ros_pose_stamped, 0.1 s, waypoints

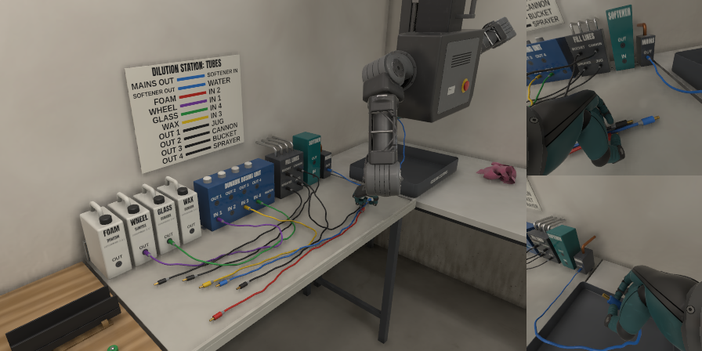R 324 -394 275, -22 41 -89, 97 10 -20, 1, tips 20 36 106, 19 59 108, 6 46 63, -10 44 56. L 186 46 27, 11 -36 -93, -96 -28 0, 11, tips 17 -29 106, 17 -65 108, 6 -44 74, -10 -40 66. Base. Camera -599 1339 789, 68 -62 -39, -68 -73 -3
right_pose: {position: {x: 0.3236, y: -0.3940, z: 0.2754}, orientation: {x: -0.666, y: -0.707, z: -0.074, w: 0.228}}
right_gripper: {position: 0.0013}
right_thumb: {thumb_x: 0.0205, thumb_y: 0.0361, thumb_z: 0.1057}
right_index: {index_x: 0.0187, index_y: 0.0591, index_z: 0.1076}
right_middle: {middle_x: 0.0064, middle_y: 0.0457, middle_z: 0.0626}
right_ring: {ring_x: -0.0101, ring_y: 0.0435, ring_z: 0.0558}
left_pose: {position: {x: 0.1863, y: 0.0462, z: 0.0270}, orientation: {x: 0.785, y: -0.589, z: 0.154, w: 0.115}}
left_gripper: {position: 0.0111}
left_thumb: {thumb_x: 0.0174, thumb_y: -0.0285, thumb_z: 0.1064}
left_index: {index_x: 0.0174, index_y: -0.0655, index_z: 0.1076}
left_middle: {middle_x: 0.0063, middle_y: -0.0437, middle_z: 0.0740}
left_ring: {ring_x: -0.0098, ring_y: -0.0401, ring_z: 0.0661}
base: {forward: 0.0000, left: 0.0000, turn_left: 0.000}

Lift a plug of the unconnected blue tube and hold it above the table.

right_pose: {position: {x: 0.3237, y: -0.3940, z: 0.2755}, orientation: {x: -0.668, y: -0.704, z: -0.076, w: 0.228}}
right_gripper: {position: 0.0000}
right_thumb: {thumb_x: 0.0209, thumb_y: 0.0451, thumb_z: 0.1015}
right_index: {index_x: 0.0199, index_y: 0.0501, index_z: 0.1027}
right_middle: {middle_x: 0.0064, middle_y: 0.0457, middle_z: 0.0627}
right_ring: {ring_x: -0.0101, ring_y: 0.0435, ring_z: 0.0552}
left_pose: {position: {x: 0.2012, y: 0.0012, z: 0.0269}, orientation: {x: 0.788, y: -0.585, z: 0.156, w: 0.110}}
left_gripper: {position: 0.0113}
left_thumb: {thumb_x: 0.0174, thumb_y: -0.0290, thumb_z: 0.1065}
left_index: {index_x: 0.0176, index_y: -0.0648, index_z: 0.1076}
left_middle: {middle_x: 0.0056, middle_y: -0.0438, middle_z: 0.0743}
left_ring: {ring_x: -0.0096, ring_y: -0.0399, ring_z: 0.0667}
base: {forward: 0.0000, left: 0.0000, turn_left: -0.001}
